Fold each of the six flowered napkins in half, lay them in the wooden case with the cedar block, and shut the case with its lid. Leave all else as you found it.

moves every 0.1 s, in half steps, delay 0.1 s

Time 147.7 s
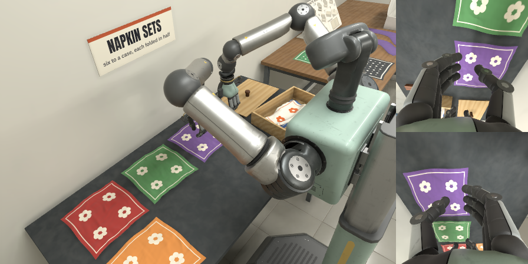C540 R520693517500600500573500432026t500466645i523509646m500510646r477510647e591596522 L487693482500600500427500568026t500534645i523491646m500490647r477491646e484596410

Lt500484500i500492499m500493499r500492499
Lt500486502i500491501m500492500r500491501
Lt500486501i500490501m500491500r500490501
Lt500485499i500488501m500489501r500488501
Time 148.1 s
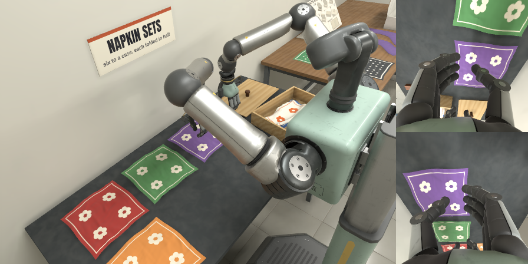C540 R520693517500600500573500432026t500466645i523509646m500510646r477510647e592596522 L487693482500600500427500568023t500528645i523488646m500488646r477488646e484596410

Lt500488499i500489501m500489501r500489501
Lt500491499i500489500m500488500r500489500
Li500489500m500488500r500488500
Li500489500m500488500r500488500
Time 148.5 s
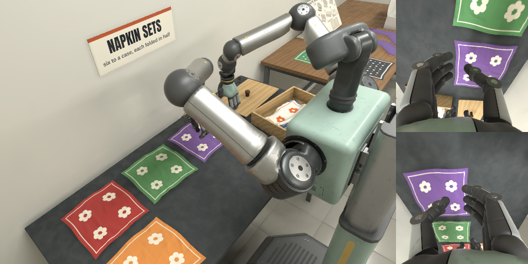C540 R520693517500600500573500432026t500466645i523509646m500510646r477510647e592596522 L487693482500600500427500568021t500512645i523473648m500473647r477473647e484596410

Li500488500m500488500r500488500
Li500491499m500491499r500492499
Lr500495499
hold
